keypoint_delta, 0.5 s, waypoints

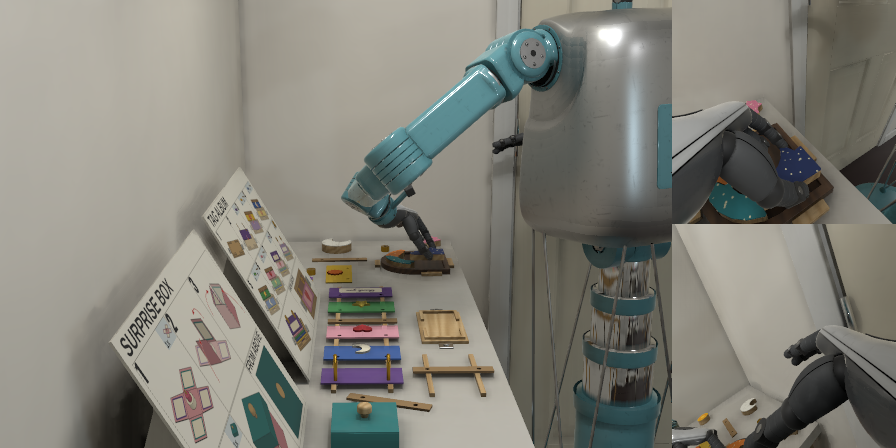R 393 324 1967, -89 35 -29, -38 -24 89, 96, tips 15 -12 123, 21 106 124, 4 106 125. L 196 507 1838, 59 80 -11, -21 2 -98, 30, tips 14 -16 124, 15 -78 125, 7 -45 63. Base. Camera 552, 0 24 97, 100 2 0

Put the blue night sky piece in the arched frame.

R500500500 L501510499504497514497499484t501486498i501513498 B500500500
